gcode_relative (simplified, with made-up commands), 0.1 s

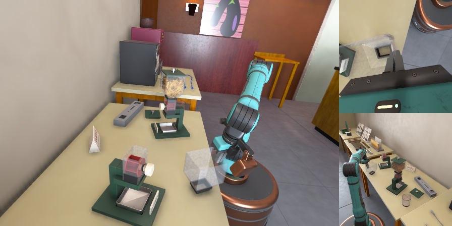R 414 465 139, 8 -25 -97, -95 -31 0, 3. Camera 706 1036 600, -11 -90 -42, -99 8 9

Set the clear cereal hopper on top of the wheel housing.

G91 G1 X0.2 Y0.0 Z1.8 A0.0 B0.0 C0.0 S0.4
